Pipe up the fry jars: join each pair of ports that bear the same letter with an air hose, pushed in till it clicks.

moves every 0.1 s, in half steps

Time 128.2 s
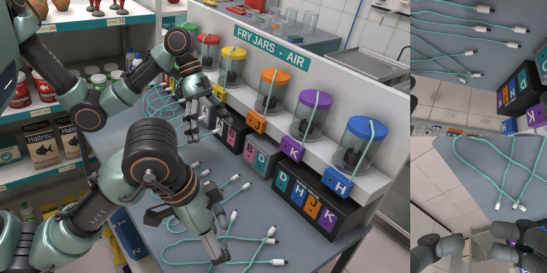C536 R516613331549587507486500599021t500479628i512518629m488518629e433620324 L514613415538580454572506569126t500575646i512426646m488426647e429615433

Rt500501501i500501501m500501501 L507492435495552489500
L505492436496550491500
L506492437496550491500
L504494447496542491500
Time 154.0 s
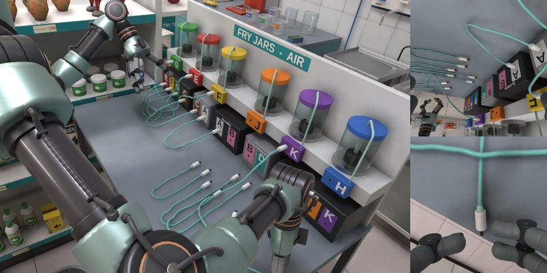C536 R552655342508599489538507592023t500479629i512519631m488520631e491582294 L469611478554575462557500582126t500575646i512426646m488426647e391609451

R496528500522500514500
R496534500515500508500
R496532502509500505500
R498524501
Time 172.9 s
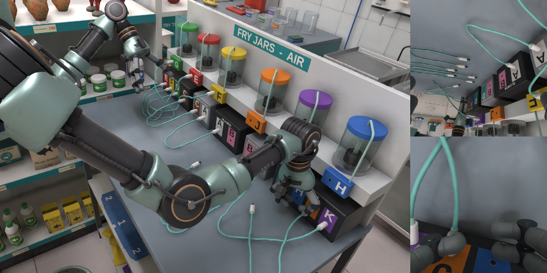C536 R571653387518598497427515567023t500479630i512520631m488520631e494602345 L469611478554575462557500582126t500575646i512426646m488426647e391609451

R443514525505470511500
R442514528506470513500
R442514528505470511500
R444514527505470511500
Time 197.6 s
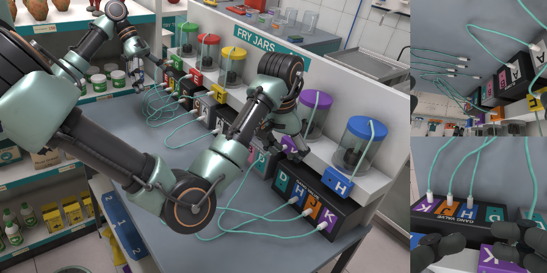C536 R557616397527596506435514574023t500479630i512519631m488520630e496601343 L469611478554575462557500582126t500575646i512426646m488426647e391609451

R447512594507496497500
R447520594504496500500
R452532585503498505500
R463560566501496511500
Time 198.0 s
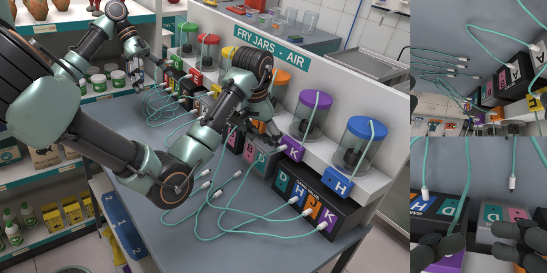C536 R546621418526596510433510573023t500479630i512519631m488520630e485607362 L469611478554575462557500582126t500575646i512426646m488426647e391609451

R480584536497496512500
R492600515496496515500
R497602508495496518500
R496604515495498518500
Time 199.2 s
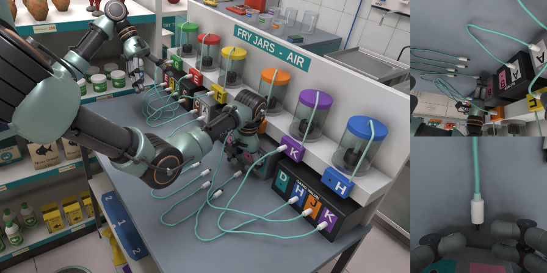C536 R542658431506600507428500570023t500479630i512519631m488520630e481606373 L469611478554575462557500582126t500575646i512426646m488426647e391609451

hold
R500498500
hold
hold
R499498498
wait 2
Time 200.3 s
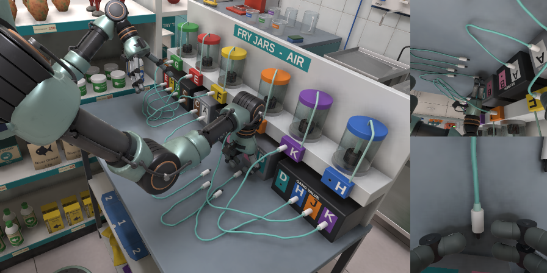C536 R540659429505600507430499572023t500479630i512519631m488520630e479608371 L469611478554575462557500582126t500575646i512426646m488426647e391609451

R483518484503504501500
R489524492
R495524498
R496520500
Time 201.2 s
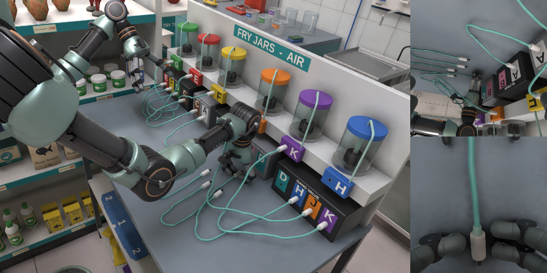C536 R538666427505600508431498572023t500480630i512519630m488520630e477610368 L469611478554575462557500582126t500575646i512426646m488426647e391609451

Rt500505500i500495500m500495500
Ri500495500m500495500
Rt500503500i500495500m500495500
Rt500503500i500495500m500495500
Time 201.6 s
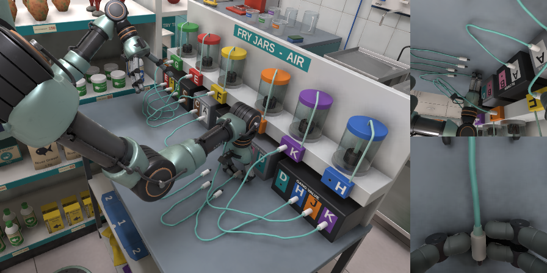C536 R538666427505600508431498572011t500485630i512513630m488514630e477610368 L469611478554575462557500582126t500575646i512426646m488426647e391609451

Rt500503500i500495500m500495500
Rt500499500i500495500m500501500
Rt500503497i500498498m500498498
Rt500510493i500494495m500492495
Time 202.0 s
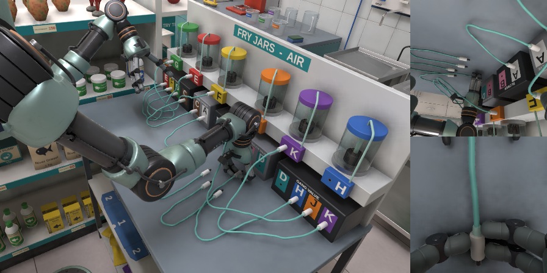C536 R538666427505600508431498572009t500485629i512510630m488512630e477610368 L469611478554575462557500582126t500575646i512426646m488426647e391609451

Rt500515490i500490493m500488493
R497494499t500512493i500491495m500490495
R499476498
R498452496501502497500i500490495m500490495
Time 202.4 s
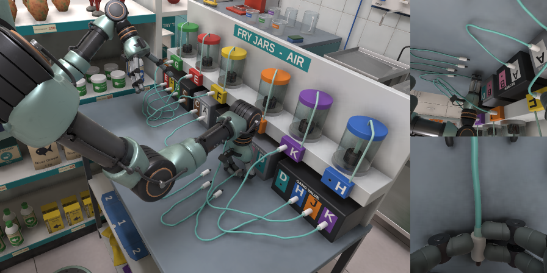C536 R539662427505600508431498573006t500487628i512510629m488511630e477610368 L469611478554575462557500582126t500575646i512426646m488426647e391609451

R501424493504502494500t500512493m500489495
R503406488506502490500
R505398487507502488500i500489495
R506396484507504488500t500514491i500488493m500487493
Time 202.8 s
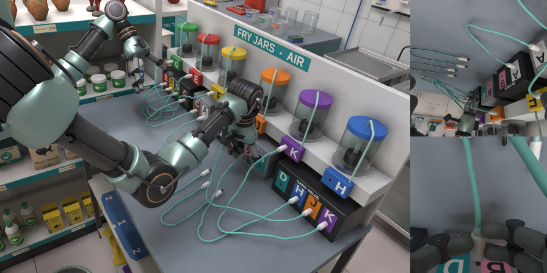C536 R540642425514598512432500574006t500487628i512510630m488511630e478611364 L469611478554575462557500582126t500575646i512426646m488426647e391609451

R506398484507504488500t500516490i500486492m500486492
R510400480506504490500
R525416464504504494500m500486492
R542440444501504497500
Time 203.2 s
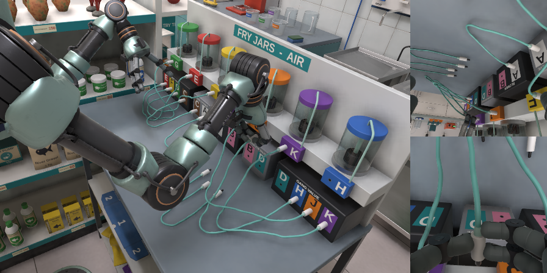C536 R544623419520597516435502576005t500488628i512510630m488511630e485608360 L469611478554575462557500582126t500575646i512426646m488426647e391609451

R555474429499504503500
R564496421496502506500
R565510418494502510500
R563512419494504510500
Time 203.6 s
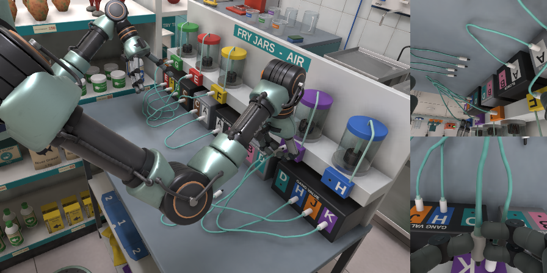C536 R558623401515598512436500577005t500488628i512510630m488511630e495601347 L469611478554575462557500582126t500575646i512426646m488426647e391609451

R560510422493504508500
R560510422493502508500
R561510424495502507500
R562510426495504507500
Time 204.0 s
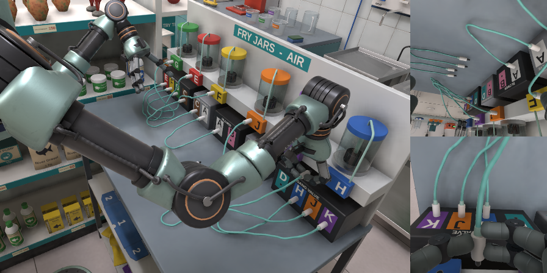C536 R572626384509599507438500579005t500488628i512510630m488511630e502593339 L469611478554575462557500582126t500575646i512426646m488426647e391609451

R552508451495502504500
R538502477497502504500
R520498495
hold
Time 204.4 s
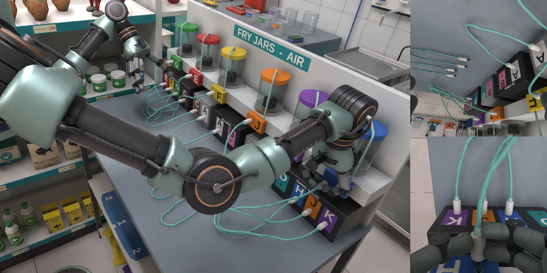C536 R580627380506600506439499579005t500488628i512510630m488511630e506587342 L469611478554575462557500582126t500575646i512426646m488426647e391609451

hold
R496496497499500498500
R496498497
hold
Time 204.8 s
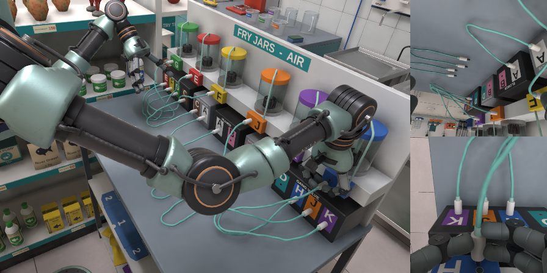C536 R580627379507600506439500580005t500488628i512510630m488511630e506587341 L469611478554575462557500582126t500575646i512426646m488426647e391609451

hold
hold
R497494504
R498492505498500501500
R500494504
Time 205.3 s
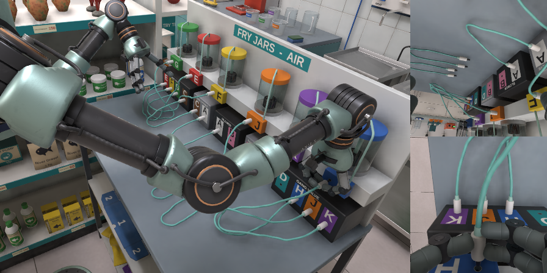C536 R580627380507600505439500580005t500488628i512510630m488511630e506587343 L469611478554575462557500582126t500575646i512426646m488426647e391609451

R503496505
R504496505
R507496505
R509496509
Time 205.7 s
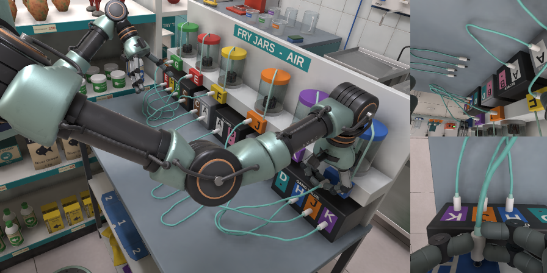C536 R581627381506600505439500580005t500488629i512510630m488511630e507586345 L469611478554575462557500582126t500575646i512426646m488426647e391609451

R512496512
R518496514
R519496513
R521494516
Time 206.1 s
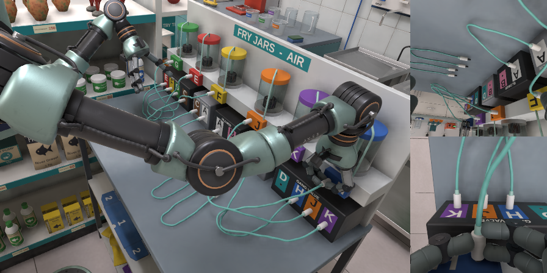C536 R582627382506600504439500580005t500488628i512510630m488511630e508583349 L468611478555575462557500582126t500575646i512426646m488426647e391609451

R525494519
R524496517
hold
hold
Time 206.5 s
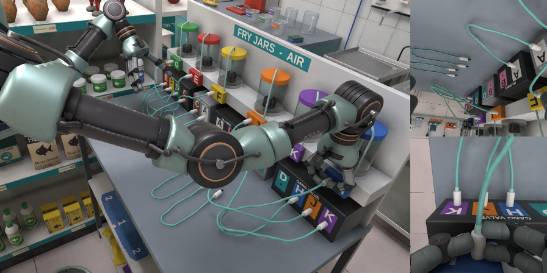C536 R583627382506600504439500580005t500488629i512510631m488511630e508581351 L468610477555575462557500582126t500575646i512426646m488426647e391609451

hold
R509496505
R499496498
R496496497
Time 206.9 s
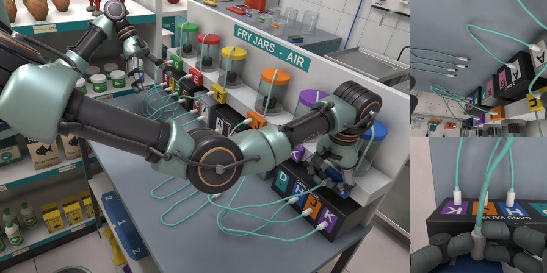C536 R583627382507600505439500579005t500488629i512510631m488511630e508583349 L469611478555575462557500582126t500575646i512426646m488426647e391609451

R496496497
hold
R497496499
hold
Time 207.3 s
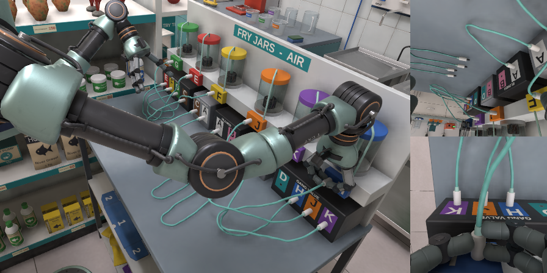C536 R583627382507600505439500579005t500488629i512510631m488511630e508584348 L469611478554575462557500582126t500575646i512426646m488426647e391609451

hold
Rt500514490i500487492m500487493
Rt500506496i500496496m500496497
Rt500495500i500506499m500505500
Rt500492502i500509500m500508501
Rt500491502i500509501m500509501
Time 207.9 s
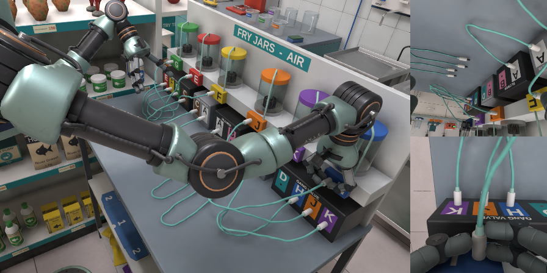C536 R583626382507600505439500580014t500484629i512515630m488515630e508584347 L469611478554575462557500582126t500575646i512426646m488426647e391609451

R496498500t500495501i500506501
Ri500502500m500502500
Rt500500499
R492486502
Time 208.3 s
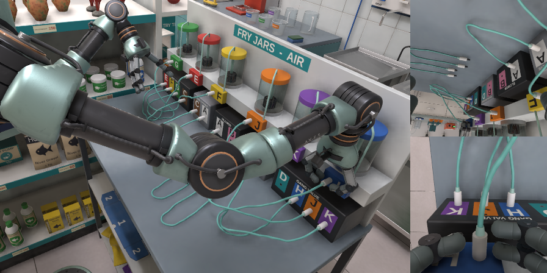C536 R583627382507600505439500580024t500479630i512520631m488520631e507584347 L469611478554575462557500582126t500575646i512426646m488426647e391609451

R486468507501500497500
R469464524502498495500
R445474548504496494500
R428484568505494493500
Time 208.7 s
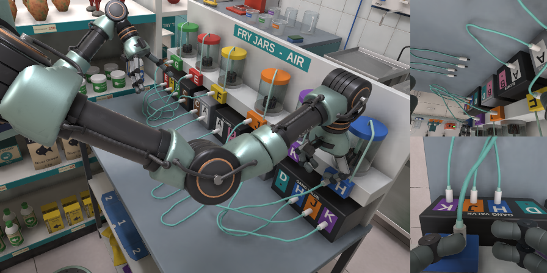C536 R577621387510599506438501579024t500479629i512520630m488520631e505588346 L469611478554575462557500582126t500575646i512426646m488426647e391609451

R424492574507494492500
R423496576507494492500
R426496573505496493500
R426496573505496493500
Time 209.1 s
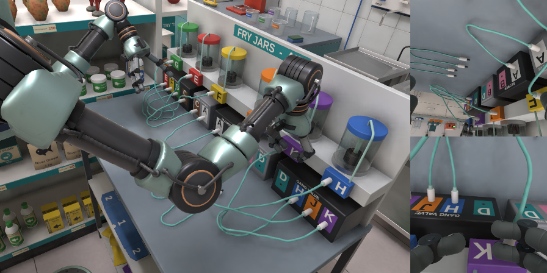C536 R562620404516598511435502576024t500479629i512520630m488520631e498597351 L469611478554575462557500582126t500575646i512426646m488426647e391609451

R424496574507494492500
R425508565505494493500
R423528552505492496500
R431552526502492499500
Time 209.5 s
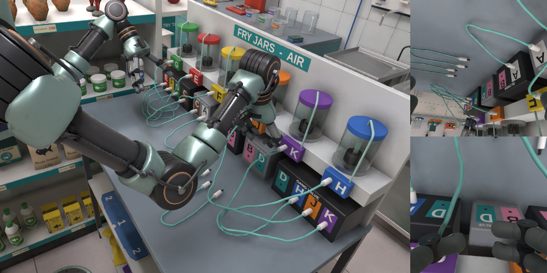C536 R546623418520597516432502573024t500479629i512520630m488520631e487607359 L469611478554575462557500582126t500575646i512426646m488426647e391609451

R444574498501494502500
R456584477497494504500
R459590471498494505500
R461590470498494505500
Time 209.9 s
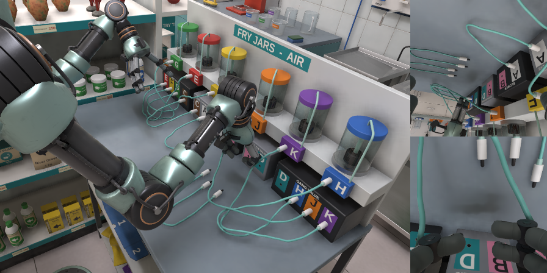C536 R535641416517597516428501570024t500479629i512520630m488520631e476615352 L469611478554575462557500582126t500575646i512426646m488426647e391609451

R461588470496494506500
R466576474
R472560478497496504500
R482534486
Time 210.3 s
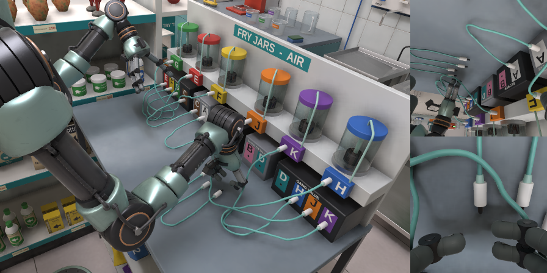C536 R528657410513598514426500567023t500479629i512520630m488520631e468620345 L469611478554575462557500582126t500575646i512426646m488426647e391609451

R491514495m500499500
hold
R499498498
hold
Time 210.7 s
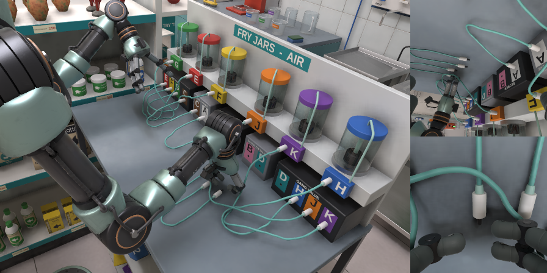C536 R527660410513598514426500567023t500479629i512520630m488519631e468620344 L469611478554575462557500582126t500575646i512426646m488426647e391609451

R495498494501502502500
R488502484501504502500
R486512476503506501500
R491522476m500501500
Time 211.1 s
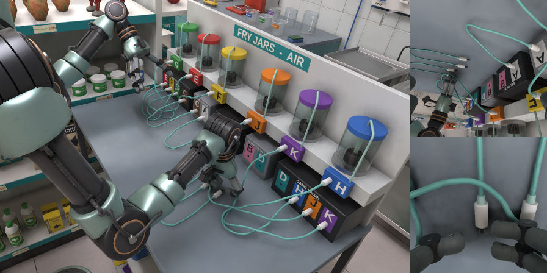C536 R526661407512598515428498569023t500479629i512520630m488519631e467621340 L469611478554575462557500582126t500575646i512426646m488426647e391609451

R494522474
R495512471
R496502478
R497500488
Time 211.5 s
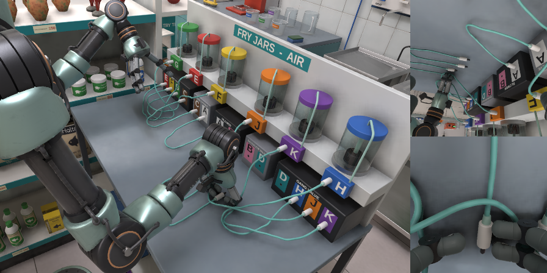C536 R525664402512598515428498570024t500479629i512520630m488520631e467620334 L469611478554575462557500582126t500575646i512426646m488426647e391609451

R496502495i500499500
R497508499
R499510498
hold
